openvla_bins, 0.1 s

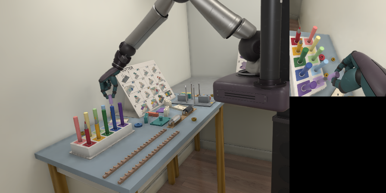R -166 -3 1048, 11 96 25, -98 14 -11, 4, tips 15 33 124, 16 59 125, 6 45 63, -10 43 56, -22 42 51. Base. Camera 420, -11 -96 -25

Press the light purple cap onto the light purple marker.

129 134 129 128 128 128 0 128 128 128 128 128 128 128 128 128 128 128 128 128 128 128 128 128 128
